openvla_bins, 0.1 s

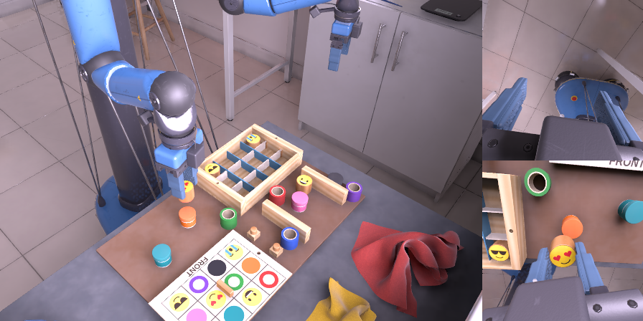R -116 50 861, 0 73 68, -46 60 -65, 35. L 286 -302 1239, 0 72 69, -43 62 -65, 94. Base. Camera 1490, 0 -72 -69

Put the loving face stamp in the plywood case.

142 119 137 129 140 139 88 128 128 128 128 128 128 255 128 128 128
